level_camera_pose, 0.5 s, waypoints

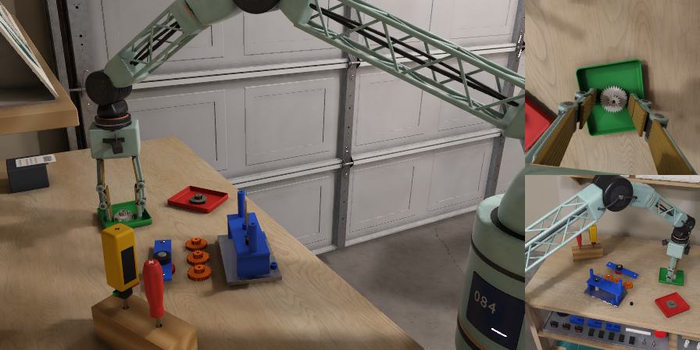R -380 594 1237, 0 100 0, -98 0 -18, 66. Camera 1482, 0 37 93, 100 0 0
R405648559500600500402500482066

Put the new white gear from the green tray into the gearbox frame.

R405648559500600500402500482036
